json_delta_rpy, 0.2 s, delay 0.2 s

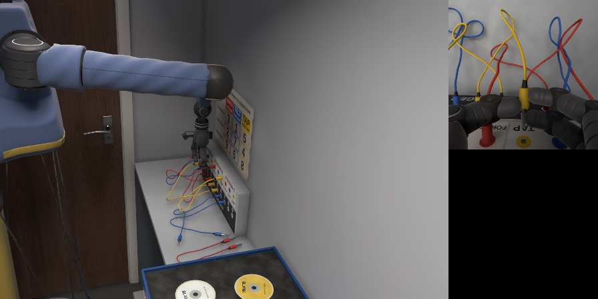R 745 -61 161, -2 -1 -100, 22 98 -1, 5, tips 0 -14 158, 15 15 160, -15 12 158. Base. Camera -64 -1661 1144, 45 77 -45, 88 -48 6

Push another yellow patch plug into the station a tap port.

{"arm": {"position": {"x": 5.8, "y": -1.1, "z": 0.9}, "rotation": {"roll": 0.2, "pitch": 0.3, "yaw": 0.4}, "grip": 0.00}}
